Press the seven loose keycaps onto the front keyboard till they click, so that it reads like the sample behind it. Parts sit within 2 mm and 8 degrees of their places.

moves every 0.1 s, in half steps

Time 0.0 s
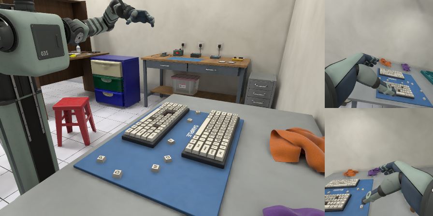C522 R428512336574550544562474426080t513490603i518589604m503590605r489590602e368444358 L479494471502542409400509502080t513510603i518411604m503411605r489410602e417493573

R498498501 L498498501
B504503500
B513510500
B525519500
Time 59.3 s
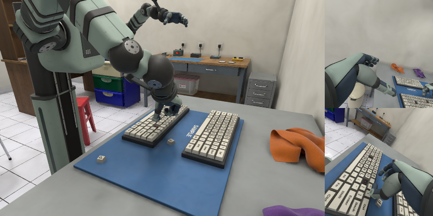C522 R503564379478596519564500577015t514520591i514558591m506537562r492534555e447475366 L518494501501542409400509503080t513510603i518411604m503411605r489410602e447503591

R528534432487522486500
R521538444489518490500
R515532460492512493500
R508522479496508495500
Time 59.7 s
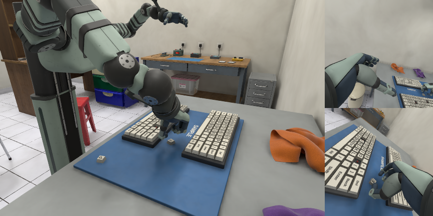C522 R508572368486598515573500568015t514520591i514558591m506537562r492534555e447482363 L518494501501542409400509503080t513510603i518411604m503411605r489410602e447503591

R503514492
R499508498
R498504501499500498500
hold
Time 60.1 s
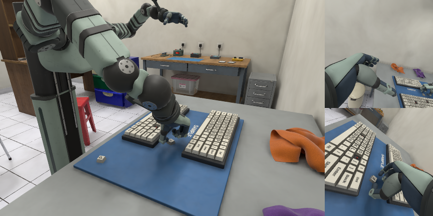C522 R508573367487598514574500568015t514520591i514558591m506537562r492534555e447484363 L518494501501542409400509503080t513510603i518411604m503411605r489410602e447503591

hold
hold
R499504507
R501508511
R500510509
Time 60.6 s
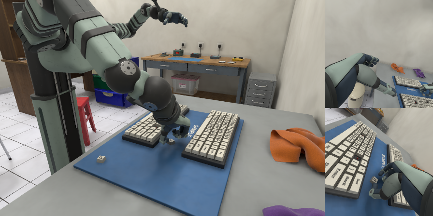C522 R508575369487598514574500568015t514520591i514558591m506537562r492534555e448484363 L518494501501542409400509503080t513510603i518411604m503411605r489410602e447503591

R500508504
R499506503
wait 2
Rt500502500i500498500
Rt501505500i501495500
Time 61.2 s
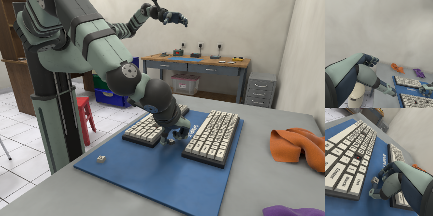C522 R509576369487598514574500568014t514520591i514558591m506537562r492534555e449485364 L518494501501542409400509503080t513510603i518411604m503411605r489410602e447503591

hold
Ri501495500
Rt500502500i500495500
Ri500495500
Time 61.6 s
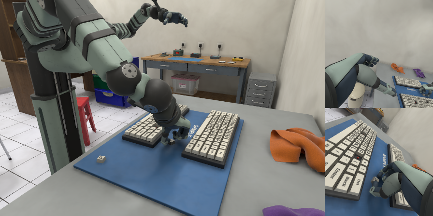C522 R509576369487598514574500568007t515525591i515552592m506537562r492534555e449485363 L518494501501542409400509503080t513510603i518411604m503411605r489410602e447503591

Rt500502500i500495500
Rt500503499i501495500
Rt500501500i500497500
Rt500500499i500499499r500500499
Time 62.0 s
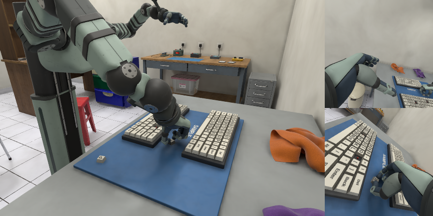C522 R509576369487598514574500568004t514526591i515548592m506537562r492534555e449485363 L518494501501542409400509503080t513510603i518411604m503411605r489410602e447503591

Rm500500499
hold
Rt500502499i500498499m500500498r500500499
Ri500498500
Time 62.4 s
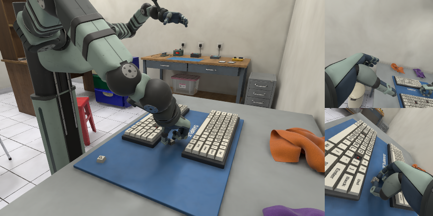C522 R509576369487598514574500568005t514525591i515549592m506537561r492534554e449485363 L518494501501542409400509503080t513510603i518411604m503411605r489410602e447503591

hold
R498496501
R498488501
R498474501
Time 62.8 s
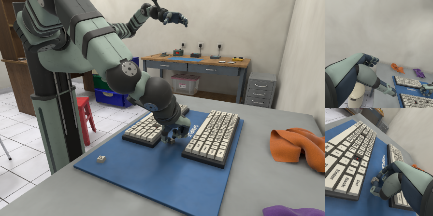C522 R509574369487598514574500568004t514525591i515548592m506537560r492534554e448484364 L518494501501542409400509503080t513510603i518411604m503411605r489410602e447503591

R496458502500504500500
R496448506500512500500
R497452512500524500500
R496466515500532500500
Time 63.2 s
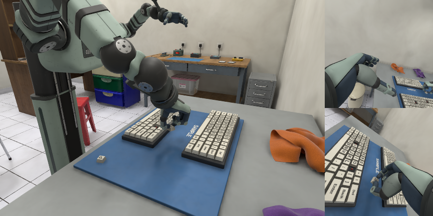C522 R508565371489598516582500558004t514525591i515548592m506537560r492534554e445475365 L518494501501542409400509503080t513510603i518411604m503411605r489410602e447503591

R497480517500538500500
R497492517500540500500
R497496517500538500500e483474506
R498496519500538500500
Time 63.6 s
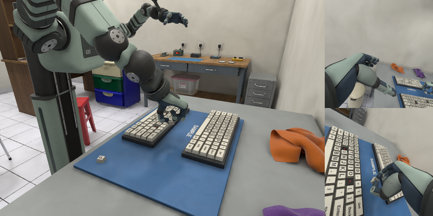C522 R508563375494598518595500531004t514525591i515548592m506537560r492534554e441467367 L518494501501542409400509503080t513510603i518411604m503411605r489410602e447503591

R496494520500538500500
R495494518500540500500
R495496518499540498500
R496496520499538498500
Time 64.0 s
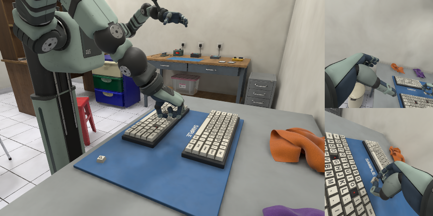C522 R508562379500598519600500502004t514525591i515548592m506537560r492534554e439461370 L518494501501542409400509503080t513510603i518411604m503411605r489410602e447503591

R498496519502538499500
R498496519502538499500
R496496520500538500500
R495498518500538500500
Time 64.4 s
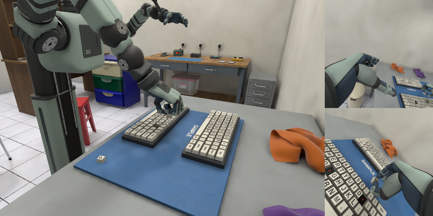C522 R508562383505598519596500473004t514525591i515548592m506537560r492534554e440457376 L518494501501542409400509503080t513510603i518411604m503411605r489410602e447503591

R496498520500538500500
R496498520500540500500
R496498520500540500500
R496498520500540500500
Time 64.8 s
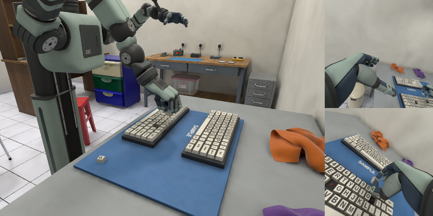C522 R507562387510598516584500446004t514525591i515548592m506537560r492534554e445454386 L518494501501542409400509503080t513510603i518411604m503411605r489410602e447503591

R494498520502540499500
R494500520502538499500
R496500520500540500500
R496500520500540500500
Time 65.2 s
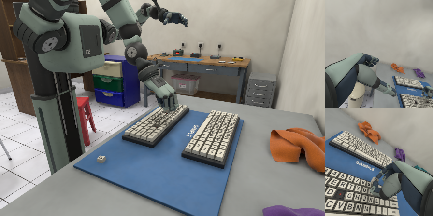C522 R507562392514598512564500423004t514525591i515548592m506537560r492534554e451453399 L518494501501542409400509503080t513510603i518411604m503411605r489410602e447503591

R496500520502540499500
R496500520502540499500
R496502520500540500500
R496502520500538500500
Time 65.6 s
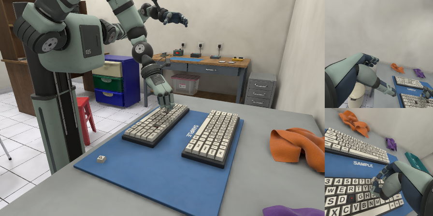C522 R506562396517598507539500408004t514525591i515548592m506537560r492534554e455455411 L518494501501542409400509503080t513510603i518411604m503411605r489410602e447503591

R496502520500538500500
R496502520500540500500
R496502520500540500500
R496502520502538499500
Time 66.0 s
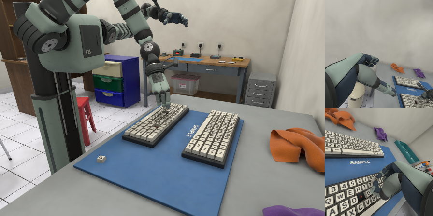C522 R506562401519598502510500400004t514525591i515548592m506537560r492534554e459458419 L518494501501542409400509503080t513510603i518411604m503411605r489410602e448503591

R494502520502538499500
R496502520500538500500e519526513
R496504520500538500500e523532503
R495504518500540500500
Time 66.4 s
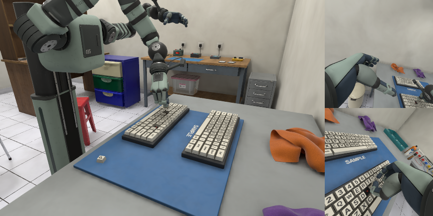C522 R505563405519598496480500402004t514525591i515548592m506537560r492534554e462463422 L518494501501542409400509503080t513510603i518411604m503411605r489410602e447503591

R496504520500540500500
R496504520500536500500
R496512515500528500500
R498520510500520500500
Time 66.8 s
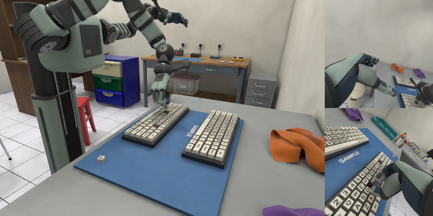C522 R505565409517598492457500410004t514525591i515548592m506537560r492534554e466469425 L518494502501542409400509503080t513510603i518411604m503411605r489410602e447503591

R497520503500512500500
R497516499
R497508499502502499500
R497504499
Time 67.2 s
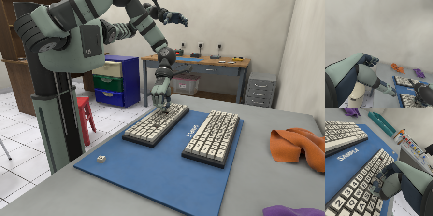C522 R505568409516598491453500412004t514525591i515548592m506537560r492534554e467473426 L518494501501542409400509503080t513510603i518411604m503411605r489410602e447503591

R497500499
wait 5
R497500497
hold
hold
R497498499
hold
R497500499
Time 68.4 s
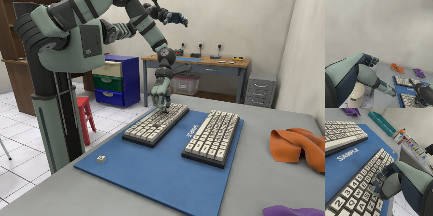C522 R505568409517598492453500412004t514525591i515548592m506537560r492534554e467473426 L518494501501542409400509503080t513510603i518411604m503411605r489410602e447503591

R497504499499502498500
R497506499
R497506499
R497506499
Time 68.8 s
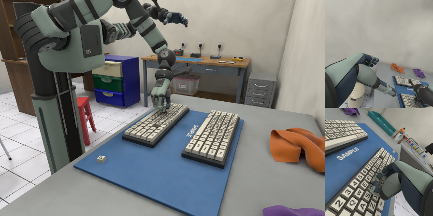C522 R504570409517598491452500412004t514525591i515548592m506537560r492534554e468474426 L518494501501542409400509503080t513510603i518411604m503411605r489410602e447503591

R497504499
hold
Rt500501500
Ri500499500
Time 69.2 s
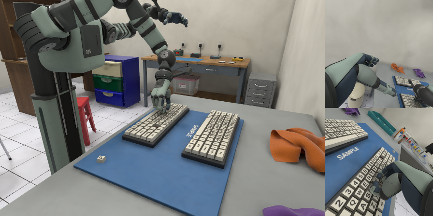C522 R505570409517598491452500412004t514525591i515548592m506537560r492534554e468474426 L518494501501542409400509503080t513510603i518411604m503411605r489410602e447503591

Rt500499500i500501500
hold
Rt500498500i500502500
Rt500496500i499506500m500500501r500500501
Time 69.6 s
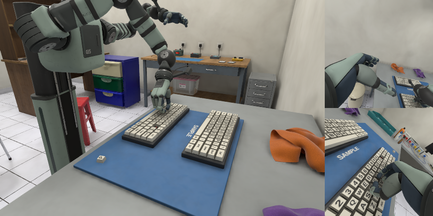C522 R504570409517598491452500412006t514524591i515550592m506537560r492534554e468474426 L518494501501542409400509503080t513510603i518411604m503411605r489410602e447503591

Rt500494500i499509499m500500502
Ri499508499
Rt500498500r500500501
Rt500501500
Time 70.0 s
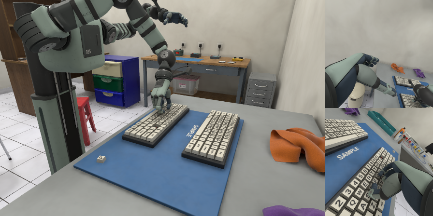C522 R504570409517598491452500412015t514520591i514558591m506537562r492534555e468474426 L518494501501542409400509503080t513510603i518411604m503411605r489410602e447503591

hold
hold
R497492499
R497482497
R491470489
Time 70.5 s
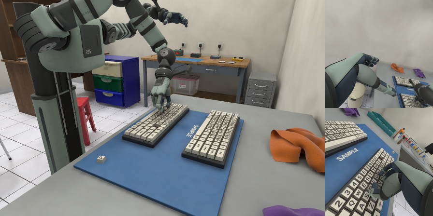C522 R504568409517598491452500412014t514521591i514558591m506537562r492534555e467473426 L518494501501542409400509503080t513510603i518411604m503411605r489410602e447503591

R480464476499498498500
R462472451498494495500
R447484427496490491500
R441492419496488491500
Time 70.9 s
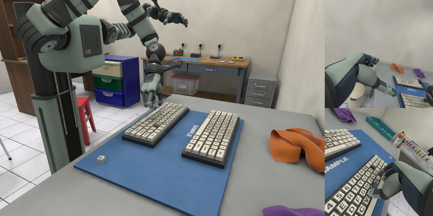C522 R496563397522597490457500410014t514521591i514558591m506537562r492534555e463464417 L518494501501542409400509503080t513510603i518411604m503411605r489410602e447503591

R441494419496488491500
R439494420495490489500
R440496422495490489500
R442498421496490491500
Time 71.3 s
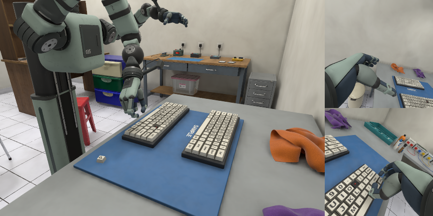C522 R484562380531595489465500406014t514521591i514558591m506537562r492534555e457458404 L518494501501542409400509503080t513510603i518411604m503411605r489410602e447503591

R441502419496490491500
R441506419496490491500
R440512417496488491500
R441526419495488489500
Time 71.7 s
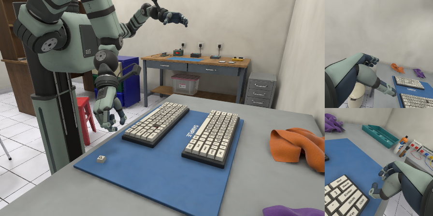C522 R472564362538592489473500404014t514521591i514558591m506537562r492534555e451457389 L518494501501542409400509503080t513510603i518411604m503411605r489410602e447503591

R443538423497490488500e477542411
R454540437499492492500e476542419
R469534455498494495500e480536441
R482524475e491526467
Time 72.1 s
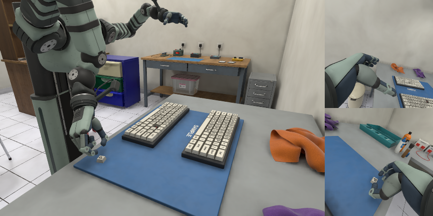C522 R463572350544589490478500402014t514521591i514558591m506537562r492534555e446465373 L518494501501542409400509503080t513510603i518411604m503411605r489410602e447503591

R491514489499498498500
R495506498
R498502501
hold
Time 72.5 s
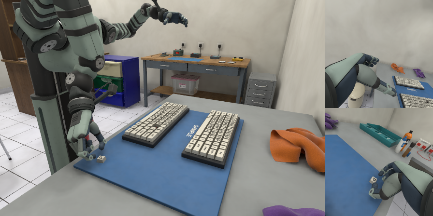C522 R463574350544589491479500402014t514521591i514558591m506537562r492534555e446468371 L518494501501542409400509503080t513510603i518411604m503411605r489410602e447503591

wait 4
R498500501
hold
hold
R504506494
R506510489
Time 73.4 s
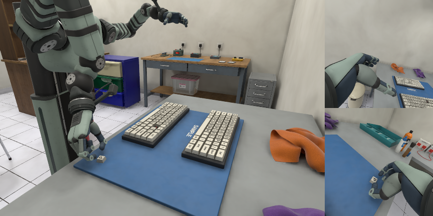C522 R463574349544589491479500402014t514521591i514558591m506537562r492534555e446468370 L518494501501542409400509503080t513510603i518411604m503411605r489410602e447503591

R505512491
R500510496
R499506498
hold
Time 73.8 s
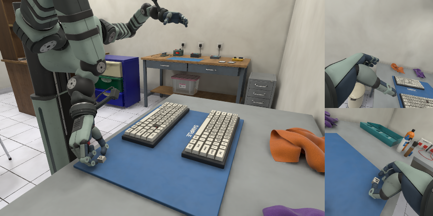C522 R464576348544589491479500402014t514521591i514558591m506537562r492534555e446470369 L518494501501542409400509503080t513510603i518411604m503411605r489410602e447503591

hold
R498500501t500502500i500498500
Rt500505500i500495500
hold
Ri500495500
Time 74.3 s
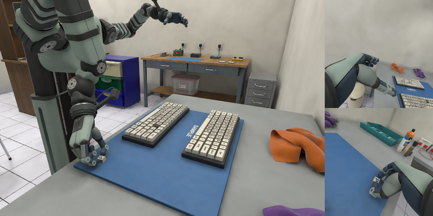C522 R464576348544589491479500402009t514524591i514555592m506537562r492534555e447470369 L518494501501542409400509503080t513510603i518411604m503411605r489410602e447503591

Ri500495500
Rt500501500i500495500
Rt500502500i500495500
Rt500503500i500495500
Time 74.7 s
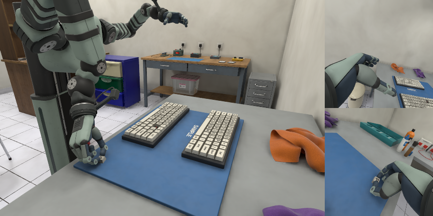C522 R464576348544589491479500402005t514526591i515550592m506537562r492534555e447470369 L518494501501542409400509503080t513510603i518411604m503411605r489410602e447503591

Rt500499499i500499499
Rm500500499r500500499
hold
Rt500501500i500498500r500500498
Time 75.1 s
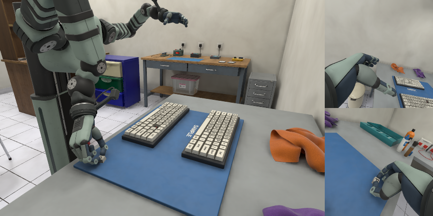C522 R464576348544589491479500402005t514525590i515549591m506537561r492534555e447470369 L518494501501542409400509503080t513510603i518411604m503411605r489410602e447503591

Rm500500499
hold
hold
R499488498i500499499
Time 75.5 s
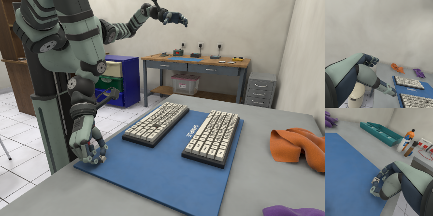C522 R464576348544589491479500402005t514525591i515549592m506537560r492534553e447470369 L518494501501542409400509503080t513510603i518411604m503411605r489410602e447503591

R500474500
R499458503500496500500t500502499i500498499
R502448504500488500500
R505452506500478500500
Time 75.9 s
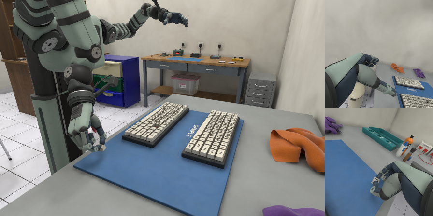C522 R465567349545589494485500401005t514525591i515549592m506537560r492534553e439462370 L518494501501542409400509503080t513510603i518411604m503411605r489410602e447503591

R509462511500468500500
R514478511500462500500
R514490511500462500500
R514496511500462500500
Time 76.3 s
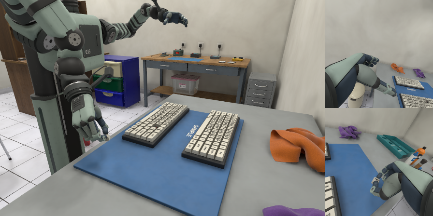C522 R468563352545589506512501401005t514525591i515549592m506537560r492534553e420459362 L518494501501542409400509503080t513510603i518411604m503411605r489410602e447503591

R515498513500460500500
R514498516498460501500e435514479
R514496516498462501500e469496499
R516496515498462501500e485490505
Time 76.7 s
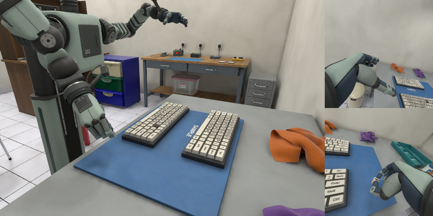C522 R472562356541589518540500408005t514525591i515549592m506537560r492534553e405461356 L518494501501542409400509503080t513510603i518411604m503411605r489410602e447503591

R517496514500460500500e494490507
R515496513500460500500e509488509
R515496513499462498500e520488511
R516496515499462498500e529490511
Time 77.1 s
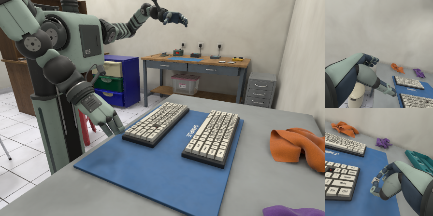C522 R475562359534589529565500424005t514525591i515549592m506537560r492534553e407459358 L518494501501542409400509503080t513510603i518411604m503411605r489410602e448503591

R516498517500462500500e536490512
R516498515500462500500e543492513
R516498515500462500500e546496514
R516498517500462500500e531502506
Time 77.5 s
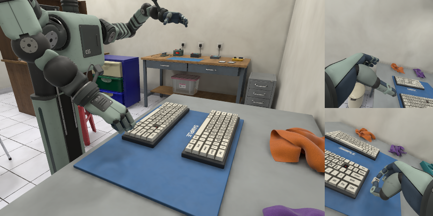C522 R479561363524589538584500446005t514525591i515549592m506537560r492534553e416457362 L518494501501542409400509503080t513510603i518411604m503411605r489410602e448503591

R515498518502462499500e518510496
R514498516502462499500e513512494
R516498515500462500500e515514493
R516500517500462500500
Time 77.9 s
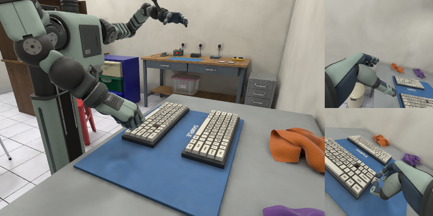C522 R482561366512589544596500473005t514525591i515549592m506537560r492534553e419459361 L518494501502542409400509503080t513510603i518411604m503411605r489410602e447503591

R516500517500462500500
R516500517500462500500
R515498518500462500500
R515500518500462500500
